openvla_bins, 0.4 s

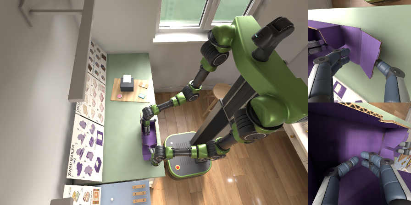R -65 253 1446, 0 91 41, 29 39 -87, 4, tips 0 -10 144, 12 11 147, -12 11 147. L -24 403 1345, -28 3 96, 0 100 -3, 46, tips 0 32 146, 12 -31 147, -12 -31 147. Base. Camera 1387, 6 -52 -85

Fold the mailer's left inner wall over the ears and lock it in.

128 128 128 128 128 128 80 128 128 128 128 128 128 128 128 128 128 117 129 175 132 136 93 128 128 128 128 128 128 128 128 128 128 128 128
